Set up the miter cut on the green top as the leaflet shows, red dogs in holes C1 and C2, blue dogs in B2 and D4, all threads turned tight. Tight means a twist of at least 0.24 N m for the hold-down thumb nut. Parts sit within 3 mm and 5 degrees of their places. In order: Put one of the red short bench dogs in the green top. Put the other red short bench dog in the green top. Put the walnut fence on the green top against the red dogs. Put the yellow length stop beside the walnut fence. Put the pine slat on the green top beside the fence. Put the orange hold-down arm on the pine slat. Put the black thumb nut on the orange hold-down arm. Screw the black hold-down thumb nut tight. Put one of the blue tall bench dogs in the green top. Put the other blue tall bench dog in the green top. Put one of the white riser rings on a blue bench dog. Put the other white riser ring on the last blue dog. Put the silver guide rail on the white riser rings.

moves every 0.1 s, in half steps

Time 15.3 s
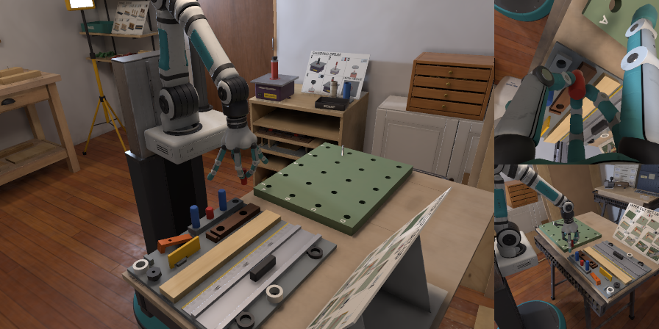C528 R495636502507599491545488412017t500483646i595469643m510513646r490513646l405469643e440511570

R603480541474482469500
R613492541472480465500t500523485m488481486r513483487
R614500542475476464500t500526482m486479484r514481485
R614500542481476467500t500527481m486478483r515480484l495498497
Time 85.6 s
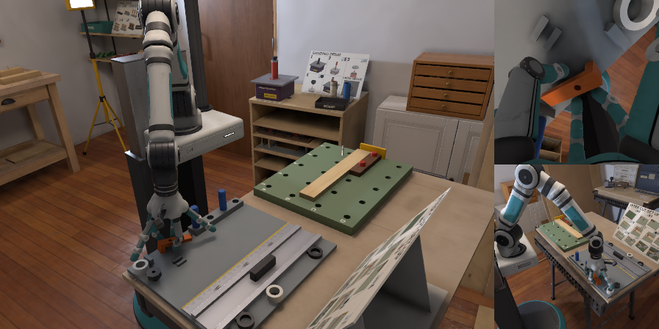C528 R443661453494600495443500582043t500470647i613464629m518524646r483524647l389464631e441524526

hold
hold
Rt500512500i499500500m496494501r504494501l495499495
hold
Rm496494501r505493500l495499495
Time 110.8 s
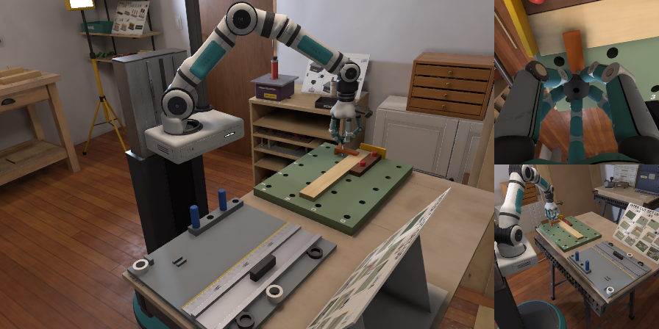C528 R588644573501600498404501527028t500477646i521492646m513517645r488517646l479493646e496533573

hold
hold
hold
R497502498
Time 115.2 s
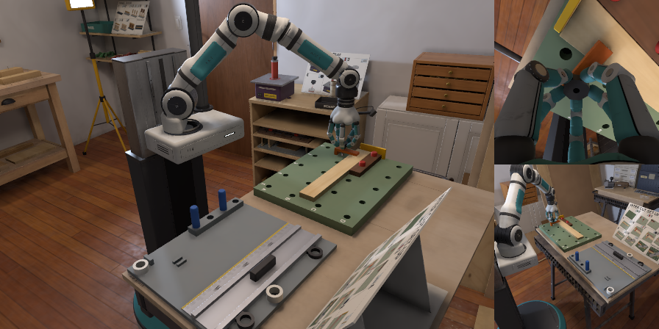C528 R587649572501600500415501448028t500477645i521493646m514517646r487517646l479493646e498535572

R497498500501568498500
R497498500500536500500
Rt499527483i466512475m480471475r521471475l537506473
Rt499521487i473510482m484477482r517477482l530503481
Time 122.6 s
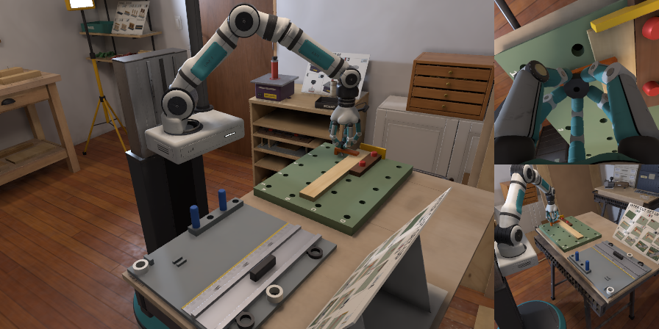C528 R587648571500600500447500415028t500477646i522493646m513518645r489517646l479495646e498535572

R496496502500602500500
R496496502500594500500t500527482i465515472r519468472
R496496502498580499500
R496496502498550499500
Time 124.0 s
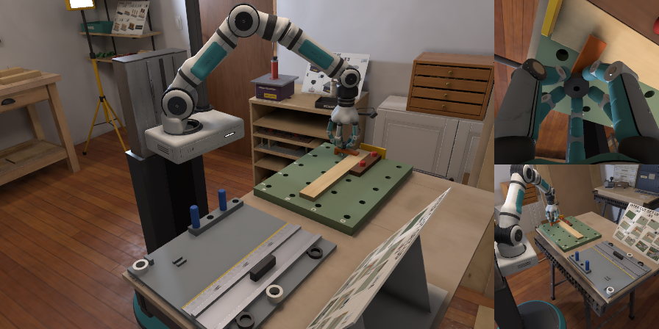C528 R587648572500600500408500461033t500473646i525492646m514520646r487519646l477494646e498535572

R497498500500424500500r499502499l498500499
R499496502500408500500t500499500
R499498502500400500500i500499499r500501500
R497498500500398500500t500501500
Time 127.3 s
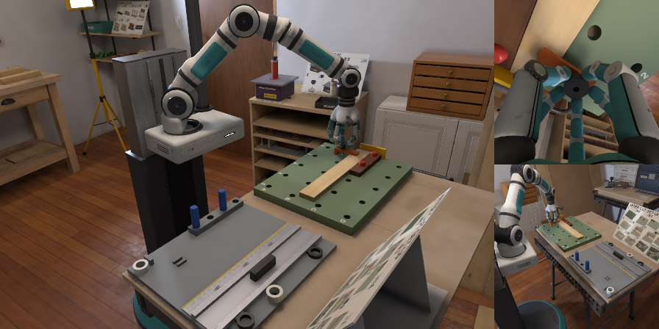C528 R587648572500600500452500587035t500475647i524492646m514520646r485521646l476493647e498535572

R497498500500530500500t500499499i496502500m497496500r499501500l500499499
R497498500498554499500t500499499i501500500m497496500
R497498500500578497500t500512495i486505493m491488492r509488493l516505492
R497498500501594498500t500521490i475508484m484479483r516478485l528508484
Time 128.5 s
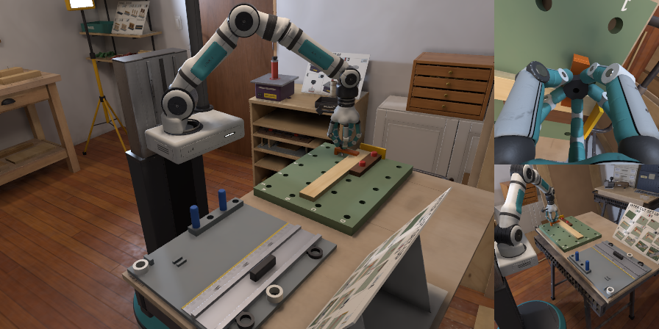C528 R587649572500600500600500507028t500478646i520493645m515516646r487519645l478495646e498535572

R497496500501604498500
R496496499501602498500m475472472l539507471
R496496499501602498500
R496496499502602501500
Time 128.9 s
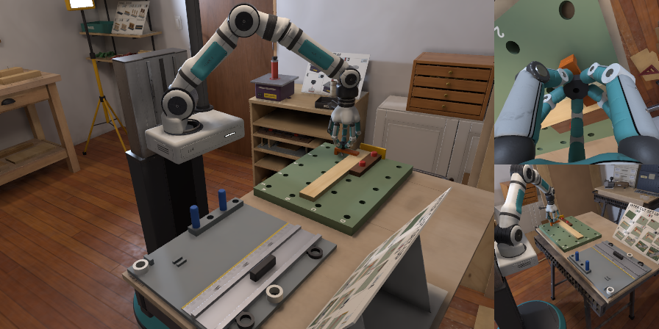C528 R588649572500600500576499435028t500478645i520494645m514516646r487519645l478495646e498535572

R496496499500602500500
R496496499500602500500
R496496499501602498500i467512474m474473473
R494496501501602498500
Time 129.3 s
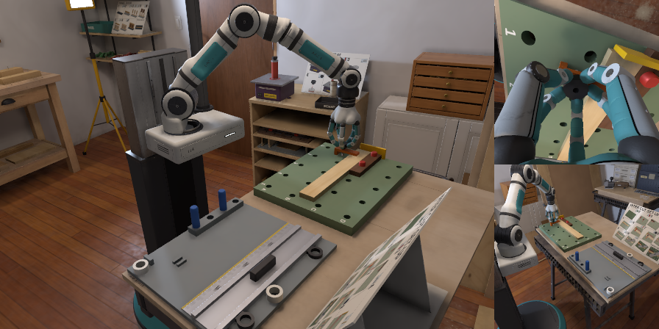C528 R588649572500600500510500400028t500478646i520494645m514517646r487519645l478494646e498535572

R494496501498602499500
R494496501500602500500
R494496501500602500500
R494496501500602500500
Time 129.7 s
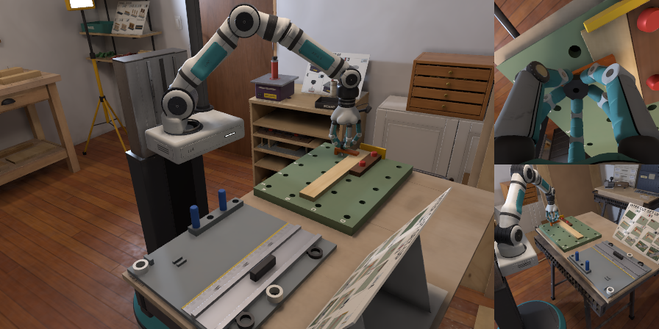C528 R588649572500600500438500422028t500478646i520494645m514517646r487519645l478494646e498535572

R494496501500600500500
R494496501500592500500
R493496502498578499500
R495496503498548499500
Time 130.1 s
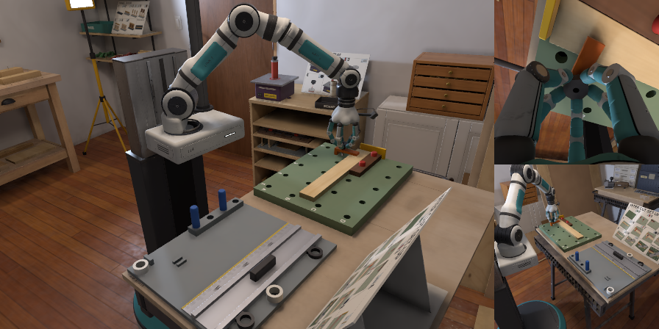C528 R588649571501600500404501474028t500478646i520494645m514517646r487518645l478494646e498535572

R496496502500518500500
hold
hold
Rt500516491i480507488m484484487r513482488l524504486
R495496503500496500500t500502499i498501499m498498499r501498499l503501499
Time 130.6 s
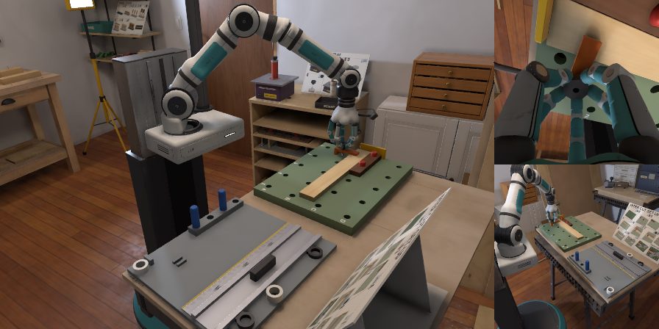C528 R588649571501600500403500477029t500478646i521494645m514517646r487519645l478494646e498535572

R495496503500494500500t500499500i501500500m500501500r499500500l499500500
R496498502500488500500
R496498502500468500500t500500499m500500499r500500499
R496498502500444500500t500500499i500500499m500500499r500501499l500500499
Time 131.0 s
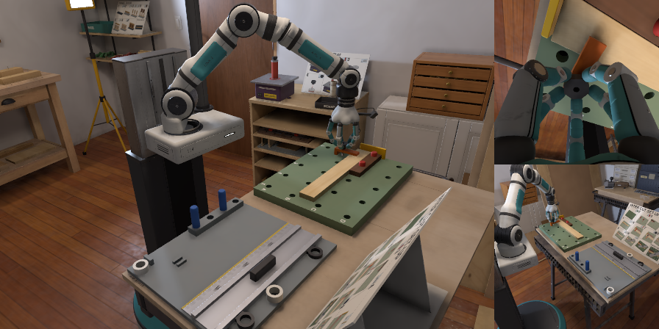C528 R587649572501600500408501461033t500475646i523494646m515519646r485520645l476493646e498535572

R496498502500420500500t500498499i501499499m501501499r499502499l498499499
R497498500500402500500r499502500
R497498500500394500500l498500500
R497498500500394500500r500500501
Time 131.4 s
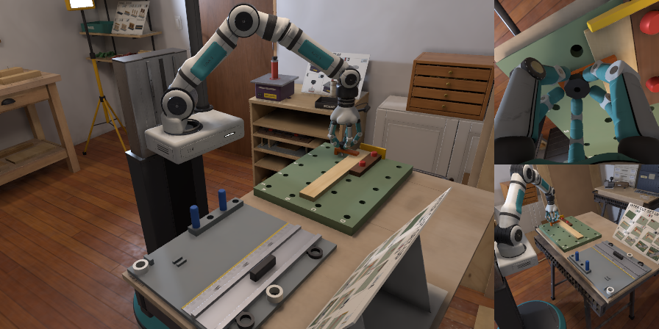C528 R587649572500600500458500409037t500473645i525493645m516520646r485522645l474493645e498535572

R497496500500394500500r501499500
R497496500500394500500t500501500
R498498499500394500500
R498498499500394500500
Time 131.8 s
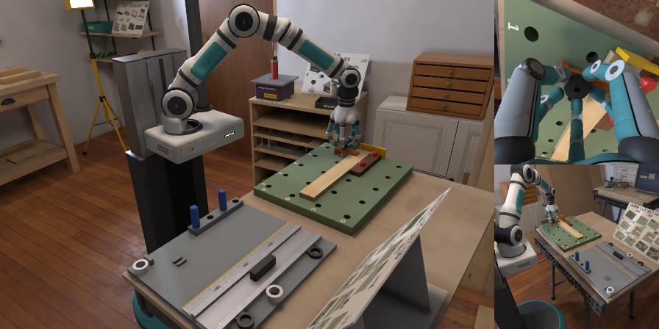C528 R587649572500600500536500407036t500474645i525493645m516520646r485521645l474493646e498535572

R497498500498394499500
R497498500498394499500l500499500
R497498500500394500500
R497498500500396500500
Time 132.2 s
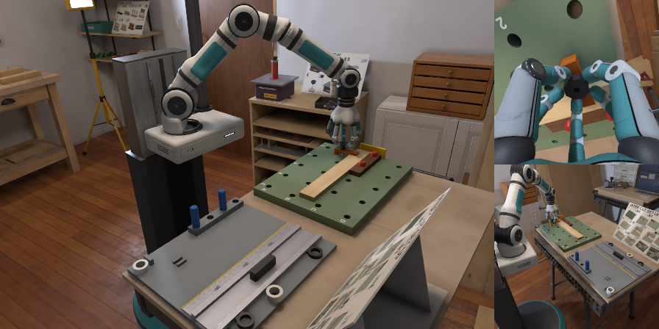C528 R587649572500600500592500461036t500474645i525493645m517520646r485521645l474493646e498535572

R497498500500396500500
R497496500500394500500
R497496500500394500500
R497498500500394500500
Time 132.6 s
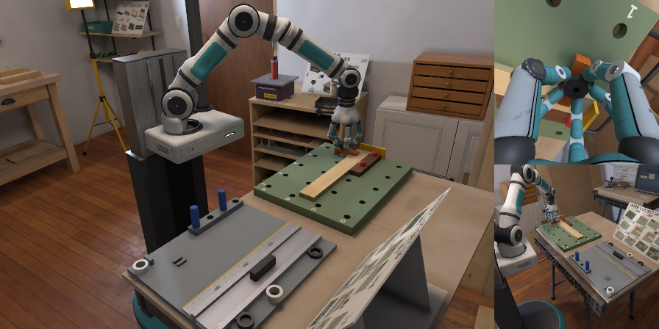C528 R587648572500600500592500538036t500474645i525493645m517520646r485521645l474492646e498535572

R497498500498394499500
R496498499498394499500
R497498500500394500500i501500500m500501500
R497498500499394502500t500499501i501499501m500502501r499501501l499500501
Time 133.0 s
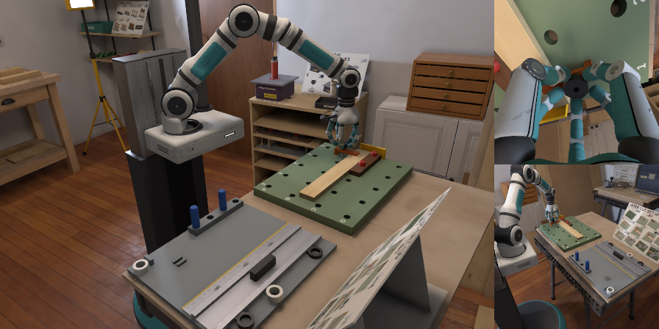C528 R587649572500600500546500589036t500474645i525493645m516520646r485521645l474492646e498535572

R497498500498394499500
R497496500500394500500t500499501
R496496499500394500500t500499500i501500500r499501501l500499500
R497498500500394500500t500499500i501500500m500501500r499501501l500499500
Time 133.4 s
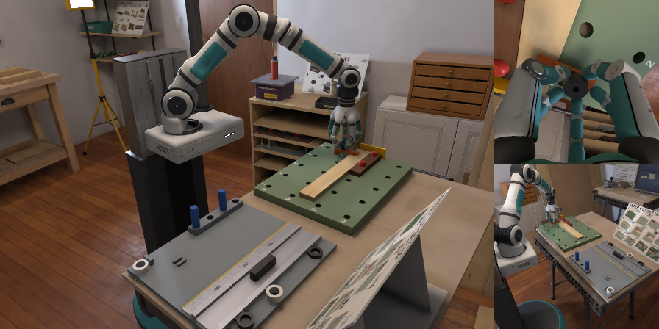C528 R587648572500600500459500591038t500473646i526492646m516522647r484522646l473492646e498535572

R497498500500396500500t500499500
R497498500500398500500
R497498500498408499500r499501500
R497498500498424499500
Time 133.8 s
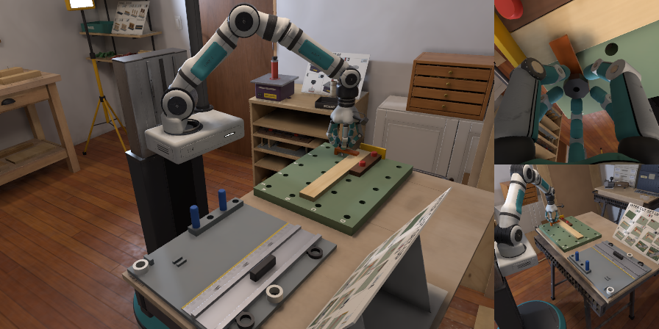C528 R587649572500600500412500547040t500472646i527492646m516523647r484522647l473491646e498535572

R497496500500456500500
hold
R498498499501498498500
hold
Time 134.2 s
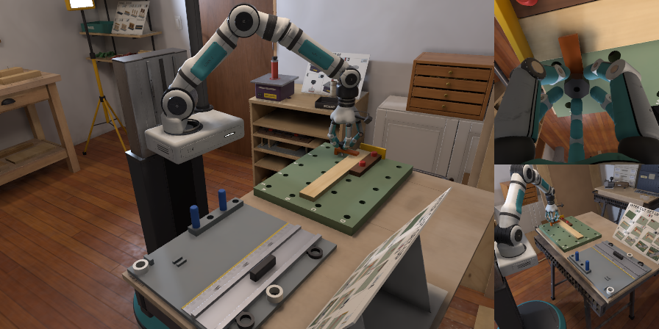C528 R588649572501600500404501529040t500472646i527492646m516523647r483523646l473491646e498535572

R497498500500500500500
hold
Rt500501500i499500500m499499500r501499500l501500500
R496498499500502500500t500504500i496501500m497496500r503496500l505501500
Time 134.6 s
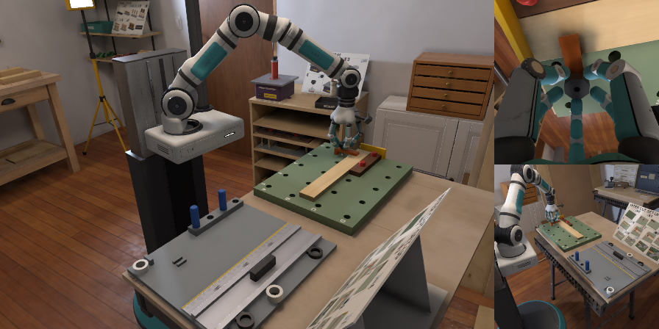C528 R588649572500600500404500529040t500472646i526492646m516523647r483523646l473491646e498535572

hold
R497496500500504500500t500504500i496501500m497496500r503496500l505502500
R497496500500510500500t500499500i498500500m497496500r503496500l500501500
R497498500500530500500i501500500m500499500r503496500
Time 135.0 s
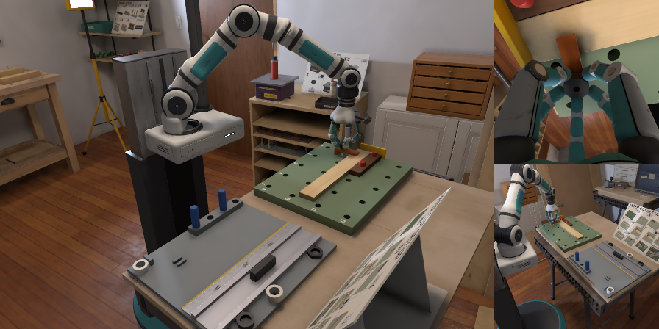C528 R587648572500600500406500535033t500474647i524492647m514519647r486519647l476493647e498535572

R497498500500554500500t500506498i492503497m495493496r505493497l509502496
R497498500498580499500t500518492i477508487m485481486r513481486l525507486
R498498499498598499500t500527484i465511475m478471474r520471474l536511474
R498498499501604498500t500528482i464511472m477469471r521468470l538512471
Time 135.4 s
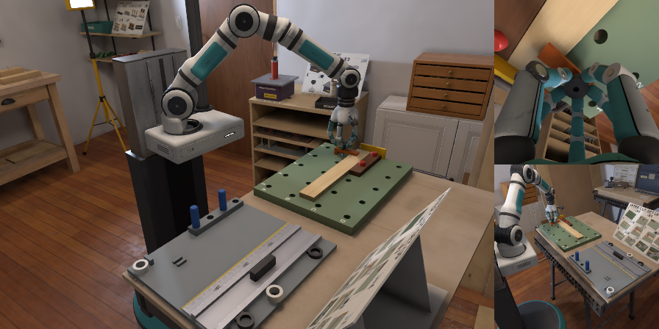C528 R587649572500600499445501584028t500477646i522494646m513517646r489518646l478494646e498535572

R496496499501606498500r520469472
R496496499500606500500i465510473m477470472l536511472
R496496499500606500500i465510474
R496496499500606500500
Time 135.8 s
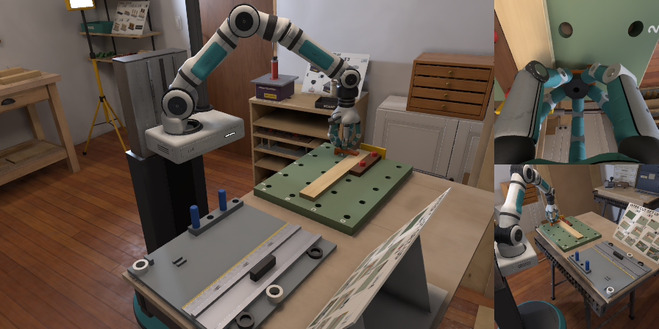C528 R588649572500600500522500598028t500477646i521494645m513517646r489519646l478494646e498535572

R496496499500606500500
R496496499500606500500
R494496501500606500500
R494496501500606500500
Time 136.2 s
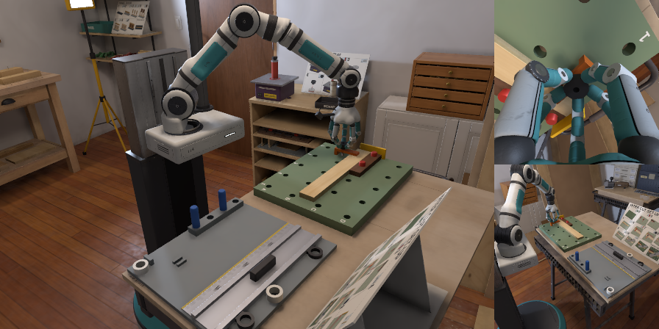C528 R588649572500600499585500552028t500477646i521494645m513517646r489519646l478494646e498535572

R494496501500606500500
R494496501500606500500r519468472l536512472
R494496501500606500500
R494496501500606500500
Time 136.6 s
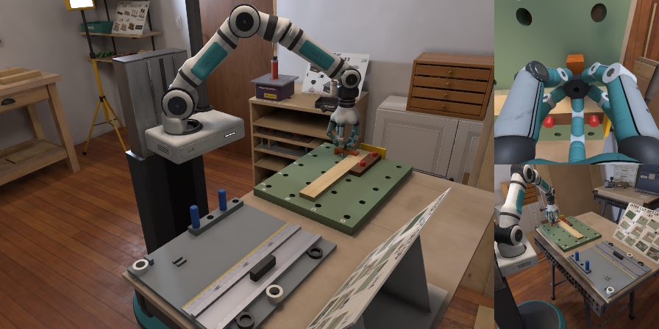C528 R588649572500600499597500475028t500477646i521494645m513517646r489519646l478494646e498535572

R494496501500606500500
R496496502500606500500
R496496502500606500500
R496496502501606498500
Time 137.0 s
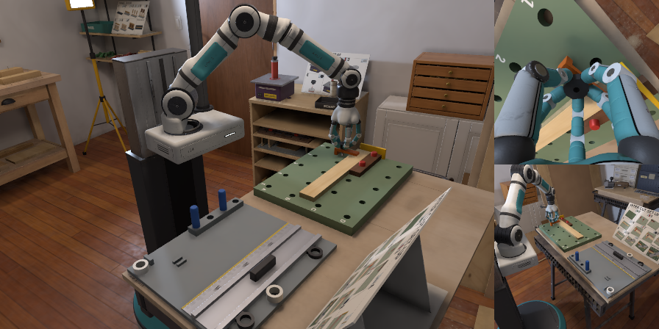C528 R588649572500600499558500418028t500477646i521494645m513517646r489519646l478494646e499535572

R496496502501606498500
R496496502500606500500
R496496502500606500500
R496496502500606500500
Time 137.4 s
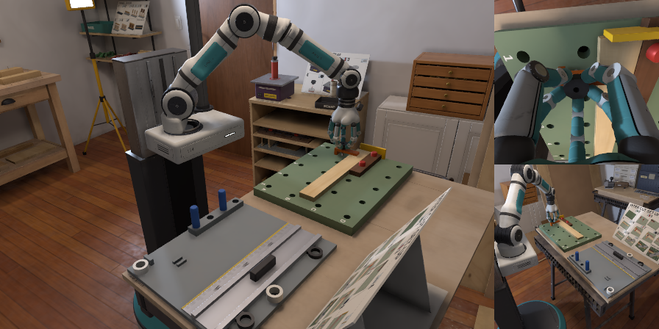C528 R587649571500600500472500404028t500477646i522494645m513517646r489519646l479494646e499535572

R498496503500606500500i465509474m476471472r518468472l536513472
R498496503500606500500
R498496503501604498500
R496496502501592498500
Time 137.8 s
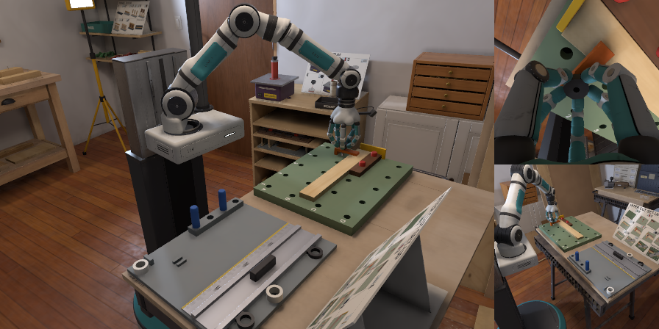C528 R587649572500600500417500444028t500477646i522494645m513517646r489519646l478494646e499535572

R497496500500576500500
R499496502500544500500
hold
R499496502500502500500
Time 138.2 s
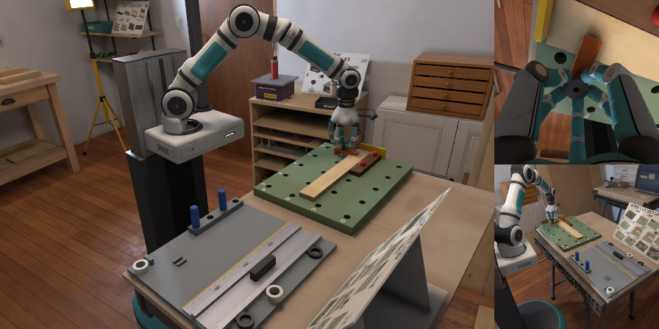C528 R587649572500600500403500477028t500477646i521494645m513517646r489519646l478494646e499535572

hold
Rt500527482r517467472l536514472
Rt500521488i472507482m481477481r515475481l528511481
Rt500508496i490503495m493491495r505490495l511504495
R497496500498496499500t500499500i500500501m500500501r501500500l500499500
R497496500498494499500i501500500m501500500r500500499
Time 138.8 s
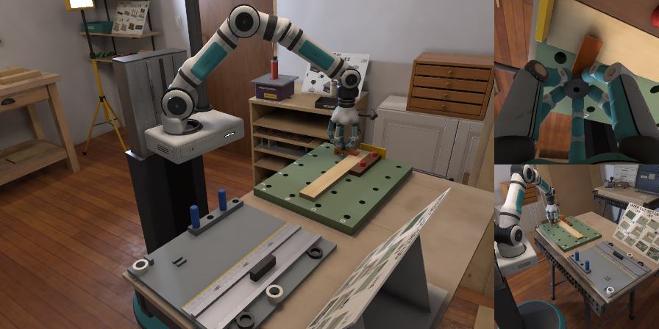C528 R587649572500600499403500476031t500476646i523494646m514518647r488520647l477494647e499535572

R497498500501490498500t500499500r500500499l500500499
R497498500501470498500i500500499m500500499r500500499l500500499
R497498500500444500500t500498499i501499499m501501499r499501499l498500499
R497498500500420500500t500498499i501498499
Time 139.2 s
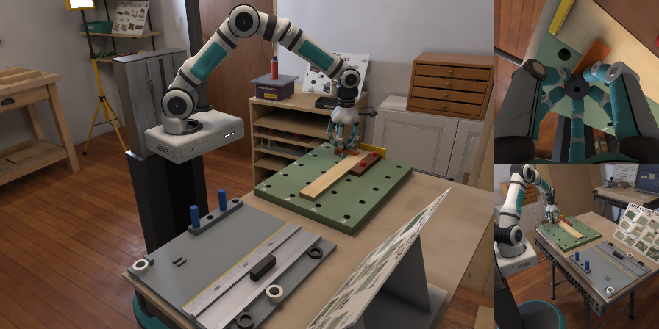C528 R587649572500600500411500454034t500475646i525494646m515520647r487521646l476493646e498535572

R497498500500406500500i501498499m501501499r499501500l498500500
R497496500500400500500t500500501
R497496500500398500500t500501500
R497498500500398500500t500501500
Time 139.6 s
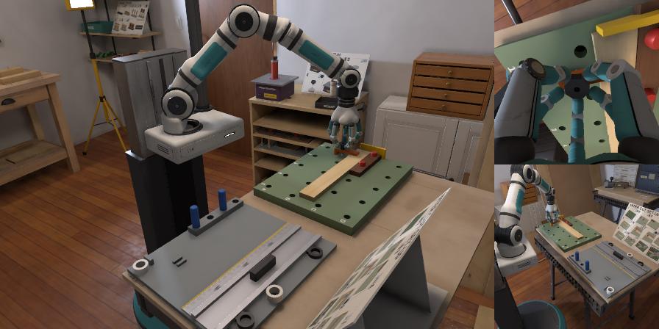C528 R587649572500600500474500403036t500474646i525492645m516521646r486522646l474493646e498535572

R497498500500398500500i500500501m500499500
R497498500500398500500
R497498500500398500500m501500500r499501500
R497498500500398500500
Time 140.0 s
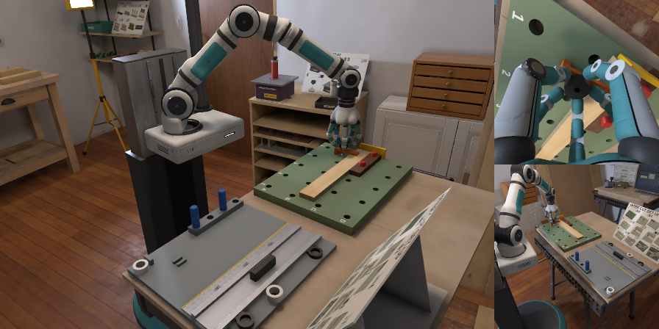C528 R587649572500600500549500413036t500474645i526492646m516521646r486522646l474493646e498535572

R497498500500398500500m500501500
R497498500500398500500
R496496499500398500500t500499500i501500500m500502500r499500500l499499500
R496496499500398500500t500498501i501499500r498500500
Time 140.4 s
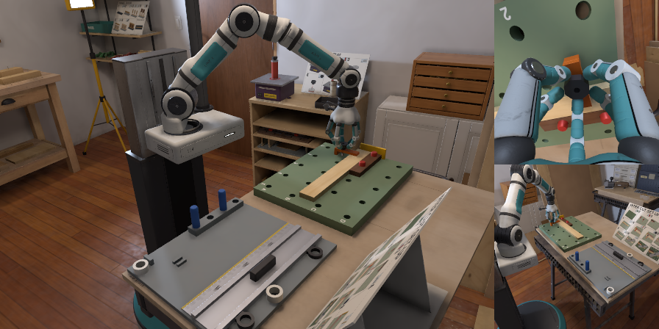C528 R587649572500600500593500462037t500474645i526492646m516521646r485523646l474493646e498535572

R497498500500398500500
R497498500500398500500m501501501l499499501
R497498500500398500500i501500501
R498498499500400500500
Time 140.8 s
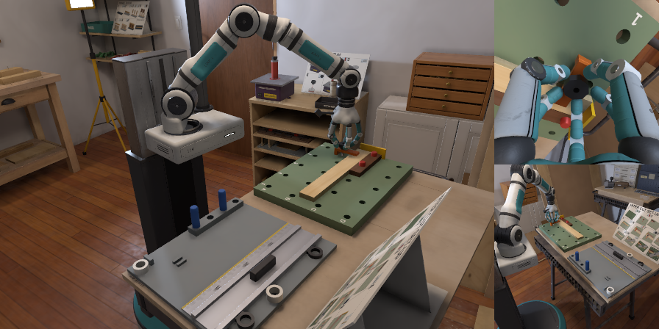C528 R587649572500600500589500546040t500472646i527491646m517523647r484523646l473491647e498535572

R498498499500400500500t500499500
R497498500500398500500r500500501
R497496500500398500500
R497496500500398500500
